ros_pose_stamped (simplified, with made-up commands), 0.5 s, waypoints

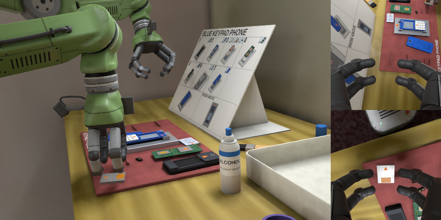R 386 -170 31, 0 0 -100, 33 95 0, 41, tips 18 -29 131, 18 29 131, -18 29 131, -18 -29 131. L 616 188 148, 0 -53 -85, -100 1 0, 38, tips 18 27 130, 18 -27 131, -18 -27 130, -18 27 130. Camera 275 -785 275, 34 91 -22, 93 -36 -8
right_pose: {position: {x: 0.3860, y: -0.1699, z: 0.0305}, orientation: {x: 0.165, y: 0.986, z: 0.000, w: 0.001}}
right_gripper: {position: 0.0415}
right_thumb: {thumb_x: 0.0184, thumb_y: -0.0289, thumb_z: 0.1305}
right_index: {index_x: 0.0184, index_y: 0.0286, index_z: 0.1307}
right_middle: {middle_x: -0.0184, middle_y: 0.0286, middle_z: 0.1307}
right_ring: {ring_x: -0.0184, ring_y: -0.0286, ring_z: 0.1307}
left_pose: {position: {x: 0.6158, y: 0.1883, z: 0.1483}, orientation: {x: 0.678, y: -0.682, z: 0.193, w: 0.195}}
left_gripper: {position: 0.0379}
left_thumb: {thumb_x: 0.0184, thumb_y: 0.0272, thumb_z: 0.1303}
left_index: {index_x: 0.0184, index_y: -0.0267, index_z: 0.1306}
left_middle: {middle_x: -0.0184, middle_y: -0.0265, middle_z: 0.1304}
left_ring: {ring_x: -0.0184, ring_y: 0.0266, ring_z: 0.1304}

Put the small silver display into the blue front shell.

right_pose: {position: {x: 0.3864, y: -0.1700, z: 0.0068}, orientation: {x: 0.170, y: 0.985, z: 0.000, w: 0.000}}
right_thumb: {thumb_x: 0.0184, thumb_y: -0.0284, thumb_z: 0.1309}
right_index: {index_x: 0.0184, index_y: 0.0289, index_z: 0.1308}
right_middle: {middle_x: -0.0184, middle_y: 0.0288, middle_z: 0.1308}
right_ring: {ring_x: -0.0184, ring_y: -0.0288, ring_z: 0.1308}
left_pose: {position: {x: 0.6161, y: 0.1885, z: 0.1480}, orientation: {x: 0.678, y: -0.682, z: 0.193, w: 0.195}}
left_gripper: {position: 0.0382}
left_index: {index_x: 0.0184, index_y: -0.0272, index_z: 0.1304}
left_middle: {middle_x: -0.0184, middle_y: -0.0268, middle_z: 0.1305}
left_ring: {ring_x: -0.0184, ring_y: 0.0269, ring_z: 0.1305}
